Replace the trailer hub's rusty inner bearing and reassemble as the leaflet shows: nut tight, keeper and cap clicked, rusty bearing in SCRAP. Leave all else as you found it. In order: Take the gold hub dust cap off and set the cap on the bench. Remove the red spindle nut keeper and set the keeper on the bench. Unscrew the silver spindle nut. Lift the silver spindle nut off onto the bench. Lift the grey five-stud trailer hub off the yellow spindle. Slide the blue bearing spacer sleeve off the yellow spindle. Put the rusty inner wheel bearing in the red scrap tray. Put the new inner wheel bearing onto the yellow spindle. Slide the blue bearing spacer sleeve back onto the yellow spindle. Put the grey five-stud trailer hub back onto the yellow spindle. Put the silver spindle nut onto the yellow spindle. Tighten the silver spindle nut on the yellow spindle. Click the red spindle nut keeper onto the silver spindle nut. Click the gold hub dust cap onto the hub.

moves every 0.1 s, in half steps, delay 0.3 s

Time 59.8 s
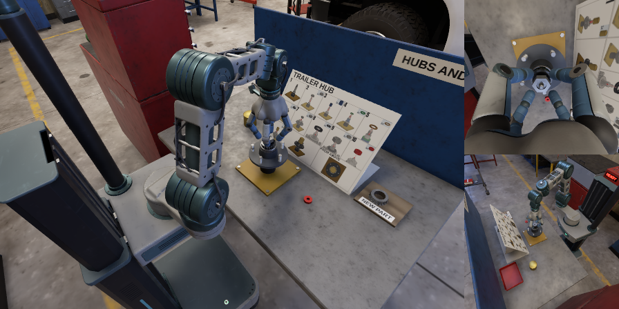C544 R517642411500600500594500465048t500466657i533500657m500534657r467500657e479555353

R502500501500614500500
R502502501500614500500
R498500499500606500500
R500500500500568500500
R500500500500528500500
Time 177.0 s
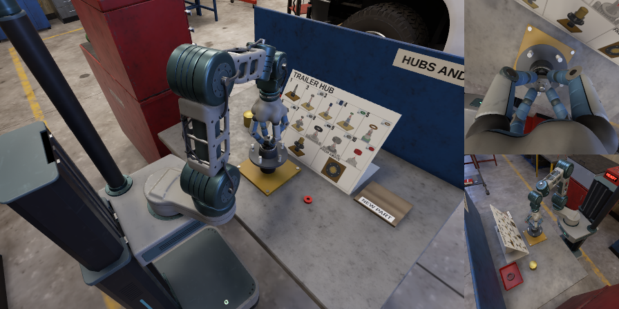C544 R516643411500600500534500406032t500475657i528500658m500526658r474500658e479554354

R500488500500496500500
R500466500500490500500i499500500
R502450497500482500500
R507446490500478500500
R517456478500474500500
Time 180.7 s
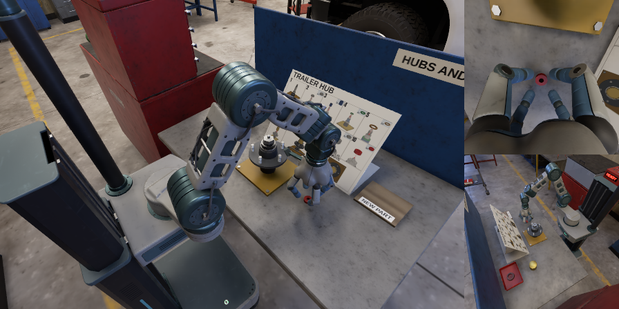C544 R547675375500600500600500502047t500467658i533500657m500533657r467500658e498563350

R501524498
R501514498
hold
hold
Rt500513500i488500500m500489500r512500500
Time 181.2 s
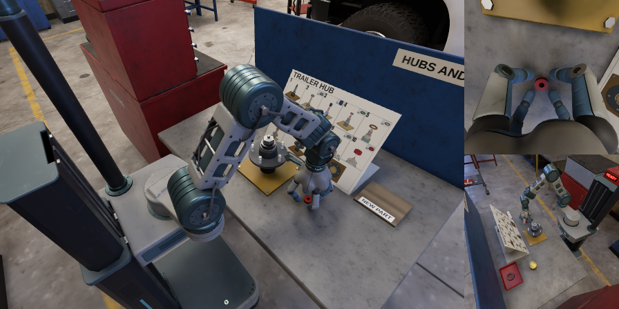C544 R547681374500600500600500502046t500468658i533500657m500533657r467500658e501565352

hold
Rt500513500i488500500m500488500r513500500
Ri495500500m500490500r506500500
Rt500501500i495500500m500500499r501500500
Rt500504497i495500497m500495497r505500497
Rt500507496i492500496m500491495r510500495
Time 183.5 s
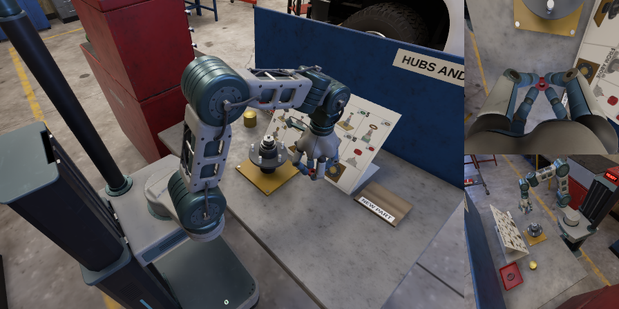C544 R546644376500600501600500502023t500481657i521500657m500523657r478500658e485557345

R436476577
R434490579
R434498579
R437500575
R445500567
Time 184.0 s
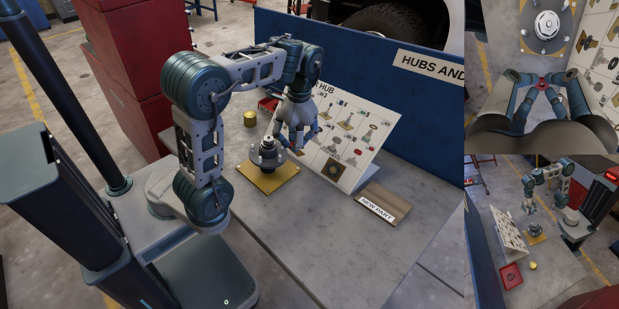C544 R531632393500600500600500502023t500481657i521500657m500523657r478500658e478554346

R457502553
R472514534
R485524519
R493518507
hold
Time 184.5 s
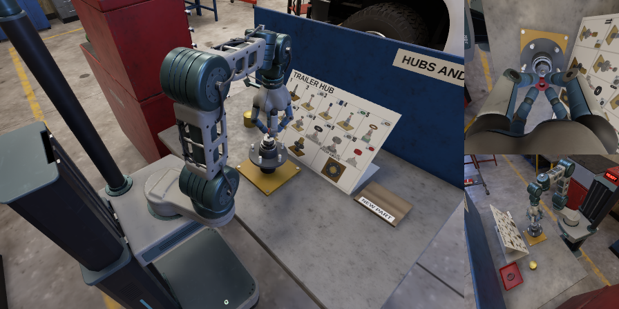C544 R517632409500600500600500502023t500481657i521500657m500523657r478500658e477554350

hold
hold
R500500500
hold
R500504500
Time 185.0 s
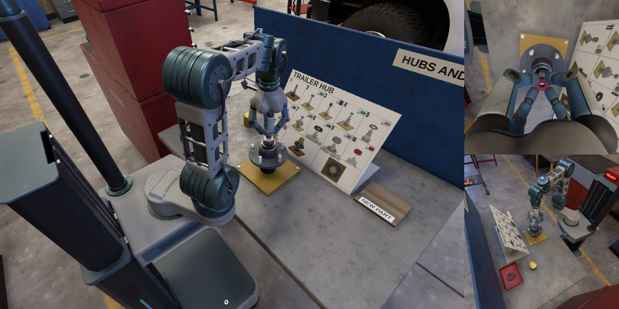C544 R516635411500600500600500502023t500481657i521500657m500523657r478500658e478554352

R502512501
R502518501
R502518501
R500518500
R500518500
R500514500t500505498m499491497r509501496
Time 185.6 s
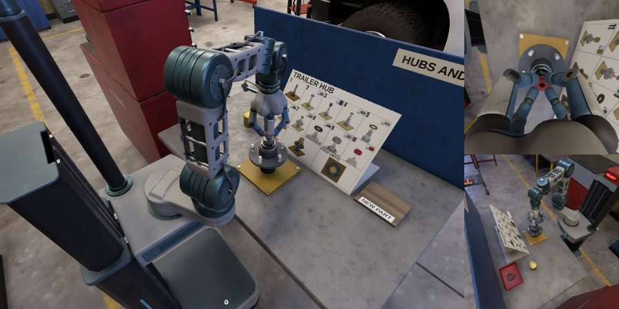C544 R516637411500600500600500502023t500481657i521500657m500523657r478500658e478554352

Rm499492497
hold
Rm499492497
Rm499492497
R500510500t500508496i488501494m499487494r513501494
R500516500t500518491i474501485m499472485r528501485
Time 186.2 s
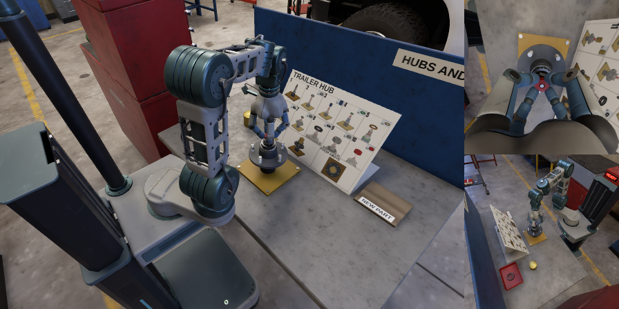C544 R516640411500600500600500502023t500481657i520500657m500523657r479500657e479554353

R500524500t500528482i460500470m499458470r541500470
R500532500t500532478i456500465m500454464r546500464
R500538500
R500536500r545500464
hold
hold
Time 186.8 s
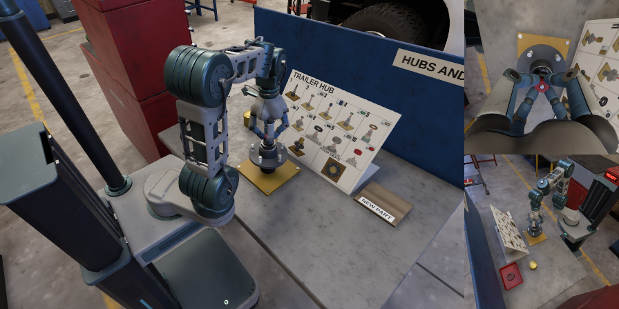C544 R516641411501600501600499502020t500483656i519500656m500521657r480500657e479554353

R502524501t500528482i460500470m500458469r541500469
R502512501t500526485i463500474m500461473r539500473
R500500500t500524486i465500476m500463475r537500475
R500492500i466500478m500464477r535500477
R500492500t500523487i467500479m500465478r534500478
Rt500522487i468500479m500466478
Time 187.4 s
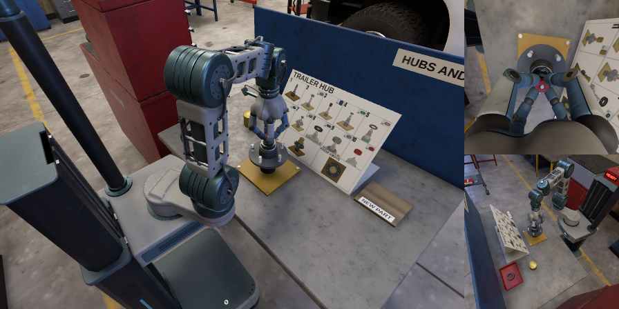C544 R516641411500600500600500502020t500482656i519500656m500522657r480500657e479554353

Rm500466479r533500479
Rt500522488i469500480m500467480
hold
Rt500511494i483500491m500482491r518500491
Rt500500499i499500500m500500499r500500499
Rt500498500i502500500m500502500r498500500
Rt500496500i504500500m500504500r496500500
Rt500489500i510500500m500510500r491500500
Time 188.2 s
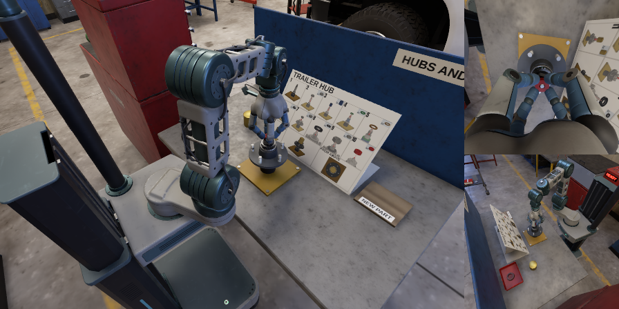C544 R516640411500600500600500502022t500481657i520500657m500522657r479500657e479554353

Rt500476500i522500500m500522500r478500500
Rt500475500i525500500m500522500r476500500
Rt500483500
hold
Rr497500500
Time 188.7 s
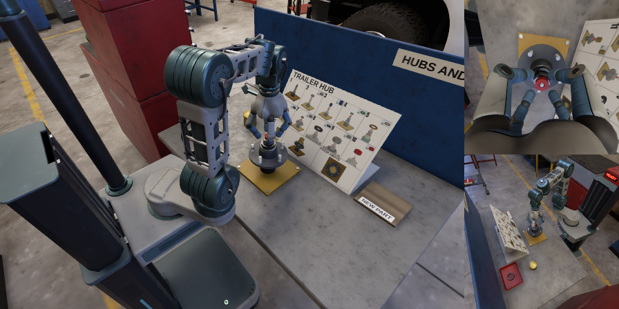C544 R516639411500600500600500502057t500463657i536500657m500538658r463500658e479554353

hold
hold
R500488500500498500500
R501470503500492500500
R498460513500488500500
R494464530500484500500
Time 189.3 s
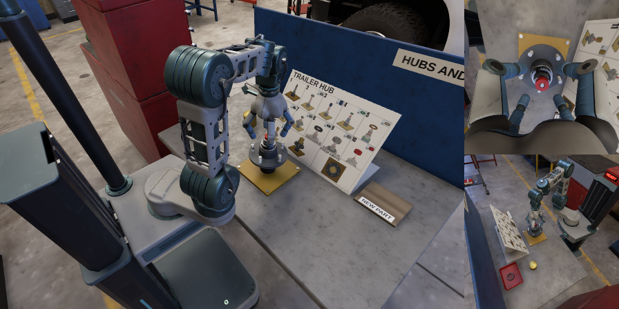C544 R516639411500600500600500502079t500451657i549500657m500549658r451500658e479554353

R491476552500482500500
R487490573500480500500
R484498588500478500500
R481500599500474500500
R481500603500474500500e524518582
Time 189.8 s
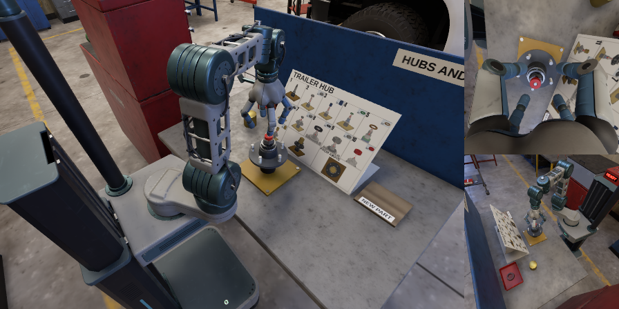C544 R515631419500600501599500515079t500451657i549500657m500549658r451500658e479554355

R481502606500474500500
R481502603501474498500
R480500607501474498500
R481502606501474498500
R482506604503472499500
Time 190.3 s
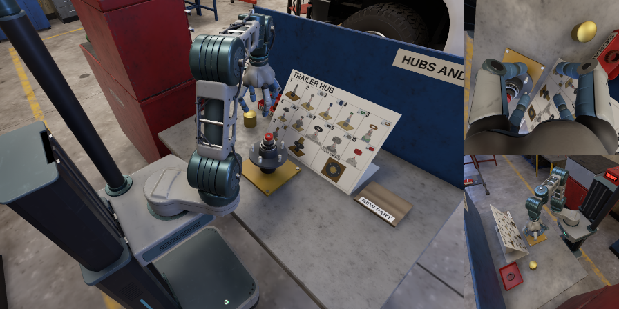C544 R510631445500600499593501537079t500451657i549500657m500549658r451500658e485557376

R483518600502470501500
R482536594500468500500
R484558584501466498500
R488578564503466499500
R494590542503468499500e504538541
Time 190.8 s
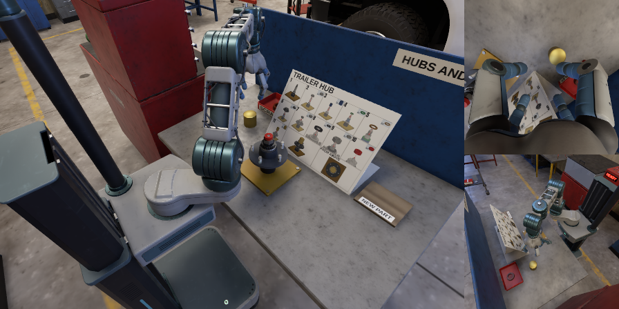C544 R505634472499600499580501560079t500451657i549500657m500549658r451500658e488563400

R498596521503472499500e505536528
R499586509501476498500e502528518
R499566502501482498500e502524508
R501542498502490501500e505512503
R502518497502496501500e504504498
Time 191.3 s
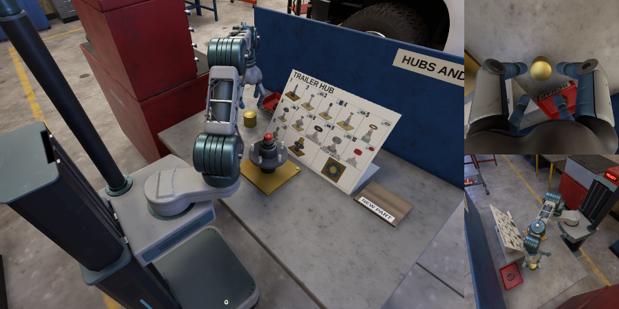C544 R503655485500600500560500580079t500451657i549500657m500549658r451500658e488573416

hold
hold
hold
R501516498
R499532497
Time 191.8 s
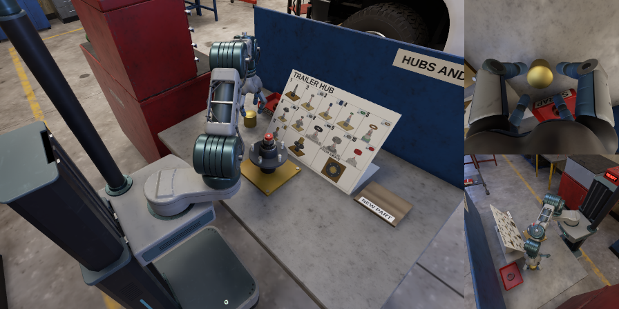C544 R503662485500600500554500584079t500451657i549500657m500549658r451500658e489577417

R498544496
R498546496
R501542496
R499534497
R499518497
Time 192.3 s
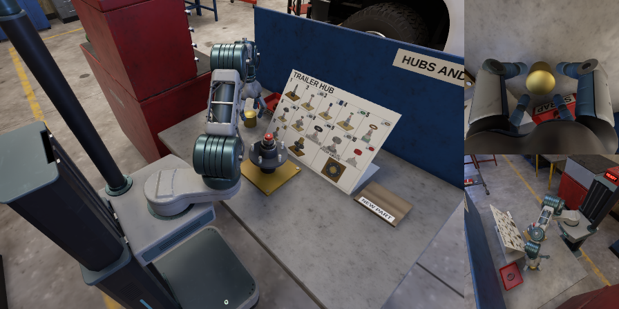C544 R503669485500600500554500584079t500451657i549500657m500549658r451500658e489578418

hold
hold
hold
hold
Rt500511500i489500500m500488500r512500500
hold
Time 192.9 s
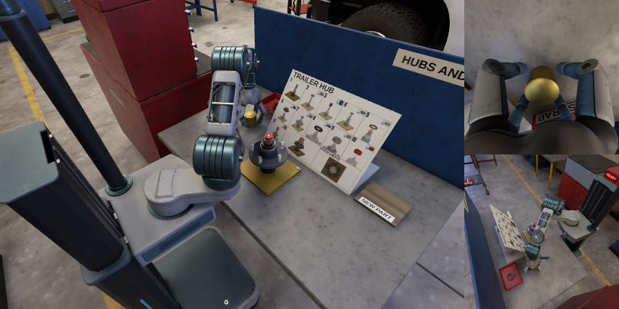C544 R503675484500600500554500584079t500451657i549500657m500549658r451500658e489580419

Rt500511500i488500500m500488500r512500500
Rt500510500i489500500r507500500
Rt500507497i488500496m500487495r513500495
Rt500519492i471500487m500467485r532500485
Rt500530484i456500473m500452471r547500471
Ri455500472m500452470r547500471
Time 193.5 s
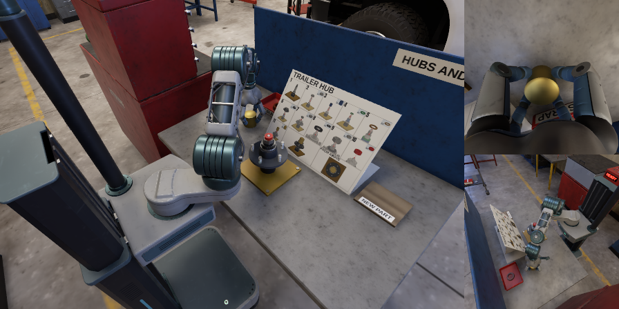C544 R503675484500600500554500584057t500463658i538500658m500539658r462500658e489580419

hold
Ri456500473
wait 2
R500480500
R500456500
R500428500
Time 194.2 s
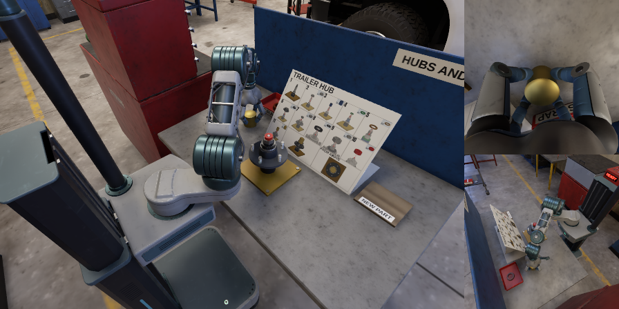C544 R503675484500600500554500584053t500465656i536500656m500537657r464500657e489580419

R500408500
R500396500
R501394498
R501396491
R505398479e498478474
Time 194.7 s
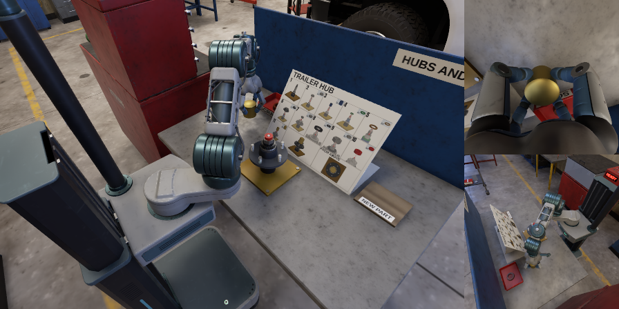C544 R503659484500600501554499584053t500465656i536500656m500537657r464500657e488575416

R508406457
R512418436
R515440418
R517462408
R521482398
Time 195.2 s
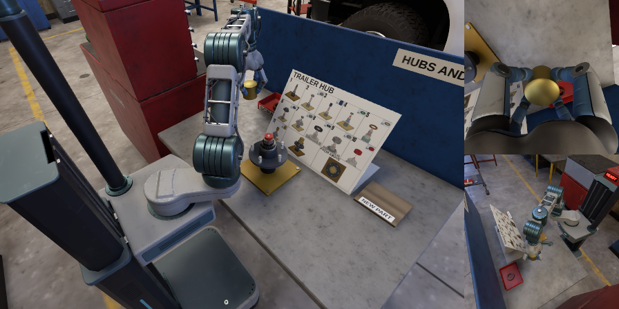C544 R504633478500600501554499584053t500465656i536500656m500537657r464500657e487567409

R520492395
R519498394
R519500394
R520500395
R520498395
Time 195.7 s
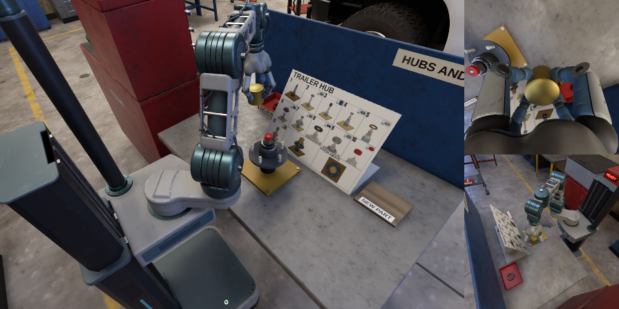C544 R509626452500600501554499584053t500465656i536500656m500537657r464500657e486559386

R520498395
R519500397i456501473m499452470r546501471
R516500412i456501473m499452470r546501471
R513502431i456501473m499452470r546501471
R509512455i456501473m499452470r546501472
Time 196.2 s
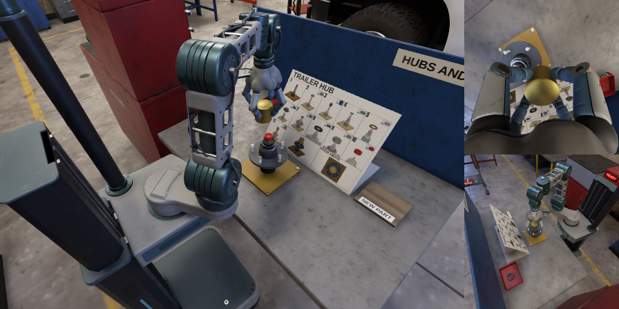C544 R514626425500600501554499584053t500465656i536500656m500537657r464500657e482554362

R506522473i456502473m499452470r546502472
R503518488i456502473m499452470r546502472
Ri456502473m499452470r546502472
Ri456502473m499452470r546502472
Ri456502473m499452470r546502472
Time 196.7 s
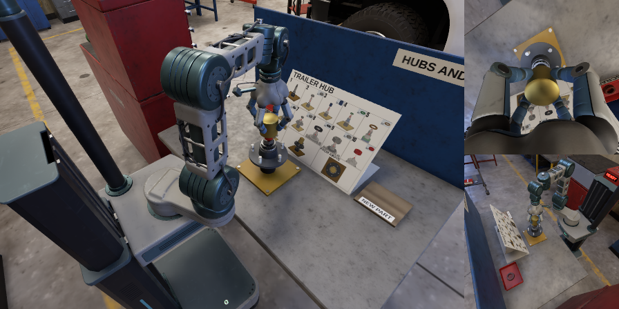C544 R516629411500600500554500584053t500465656i536500656m500537657r464500657e478553351

Rt500528487i456502473m499452470r546502472
R500508500i456502473m499452470r546502472
R502524501i456502473m499452470r546502472
R502540501i456502473m499452470r546502472
R500548500i456502473m499452470r546502472
R498546499i456502473m499452470r546502472
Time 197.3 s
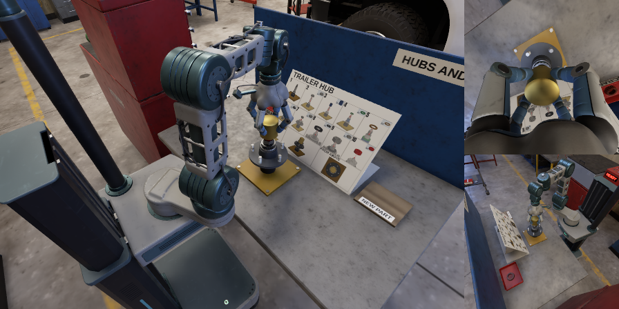C544 R516630411500600500554500584053t500465656i536500656m500537657r464500657e478554351

R500536500i456502473m499452470r546502472
R500528500i456502473m499452470r546502472
R500524500i456502473m499452470r546502472
R500524500i456502473m499452470r546502472
R500524500i456502473m499452470r546502472
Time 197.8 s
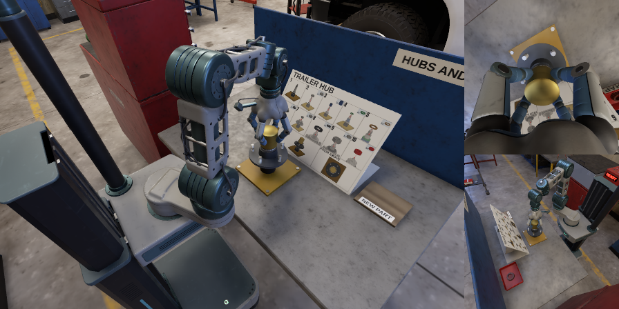C544 R517641411500600500554500584053t500465656i536500656m500537657r464500657e479554353

R500524500i456502473m499452470r546502472
R503534499t500529485m500453471
R503536499
hold
hold
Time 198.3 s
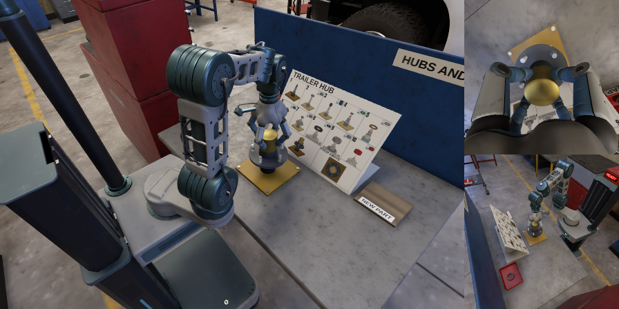C544 R516645411500600501554499584053t500465656i535500656m500536657r464500657e480554354

R502524501t500527488i458500476m500456474r544500474
R502512501t500524490i462500480m500459478r540500478
R502502501t500522491i464500482m500462480r538500480
R502494501t500521492i466500484m500464482r536500482
R502492501t500520492i468500484m500465483r534500483
Rt500520493i468500485m500466484r533500484
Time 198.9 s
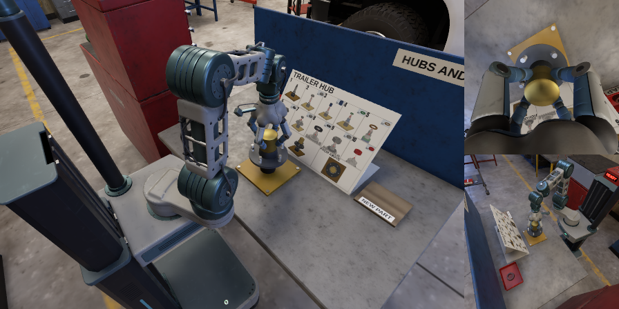C544 R516645411501600501554499584053t500465655i536500656m500536657r464500656e480554354

Rt500519493i469500486m500467485r532500485
Ri470500486
Rm500468485r531500485
Rt500510497i484500494m500483494r517500494
Rt500500501i499500500m500499500r501500500
Rt500498500i502500500m500502500r498500500
Rt500496500i504500500m500504500r496500500
Rt500490500i510500500m500512500r489500500
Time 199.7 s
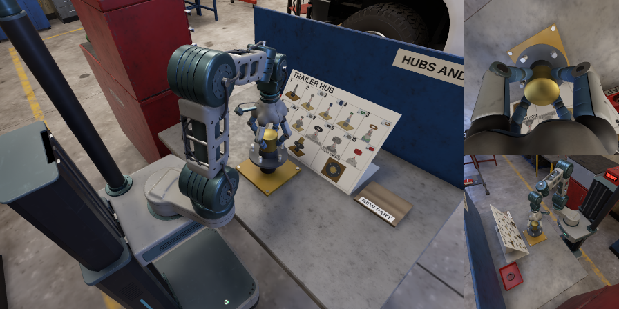C544 R517644411500600500554500584054t500464656i536500656m500537657r464500657e480554354

Rt500477500i521500500m500520500r479500500
Rt500482501i518500501r482500500
hold
Rt500499500i504500500
hold
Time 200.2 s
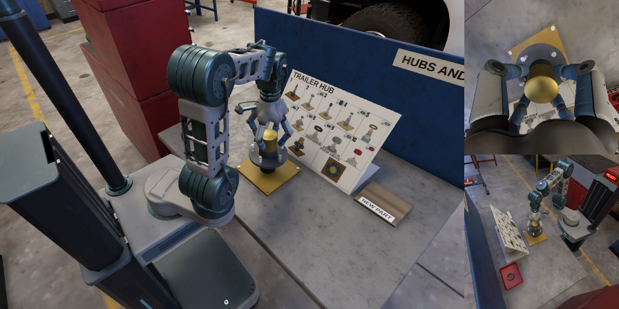C544 R517643411500600500554500584079t500450657i548500657m500549657r452500657e480554354

R500490500
R500472500
R500448500
R500426500
R497414498
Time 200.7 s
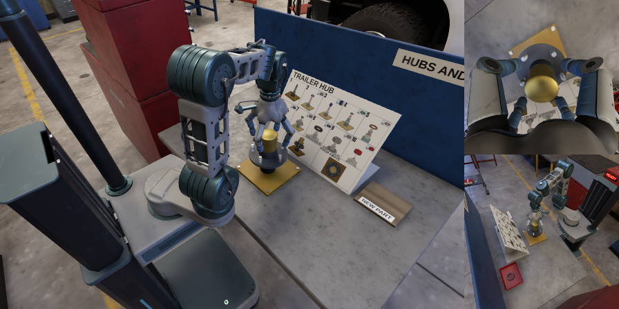C544 R517642411500600500554500584099t500441657i559500657m500559657r441500657e479554354

R490412493
R476422486
R455436477
R438456467
R429478462
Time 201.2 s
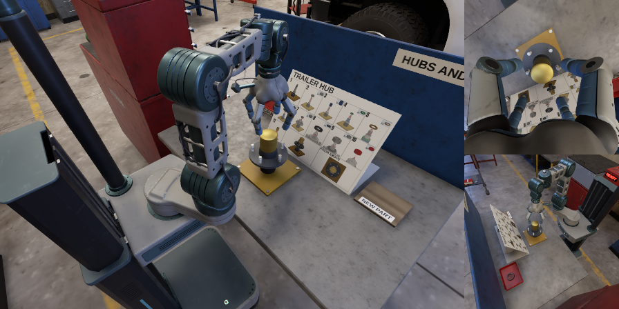C544 R515622410500600501554499584099t500441657i559500657m500559657r441500657e476553349

R435494463
R450500471e484502460
R468502483e487496477
hold
hold
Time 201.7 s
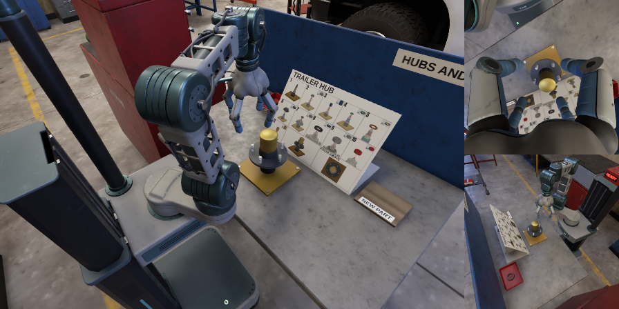C544 R500614401500600501554499584099t500441657i559500657m500559657r441500657e470554337

R502502501
hold
hold
hold
hold
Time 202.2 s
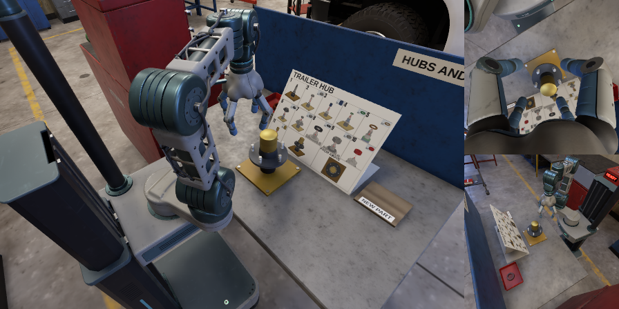C544 R497614400500600500554500584099t500441657i559500657m500559657r441500657e469554334

hold
hold
hold
hold
hold
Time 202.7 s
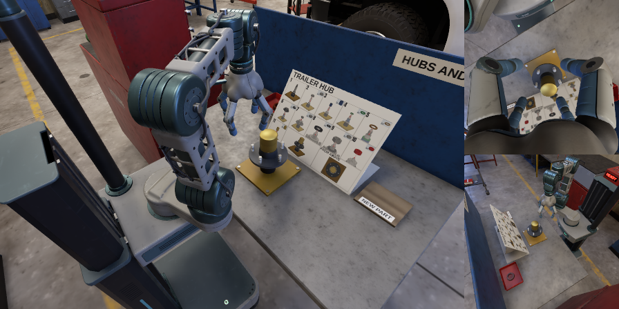C544 R497614400500600500554500584099t500441657i559500657m500559657r441500657e468554334

hold
hold
hold
hold
hold
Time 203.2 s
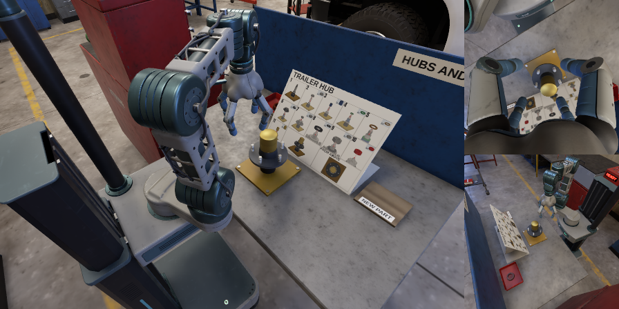C544 R497614400500600500554500584099t500441657i559500657m500559657r441500657e468554334

done
